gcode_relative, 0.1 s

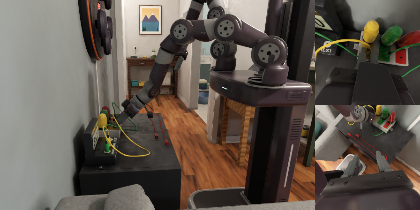R 309 -257 279, 43 48 -77, 74 -67 -1, 50. L 593 -47 63, 72 0 -69, -1 -100 -1, 13. Base. Camera 517 896 414, -11 -95 -28, -99 11 0

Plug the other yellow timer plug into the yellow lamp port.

T2 G91 G1 X-0.2 Y0.0 Z-1.0 A0.0 B0.0 C0.0 S6.8
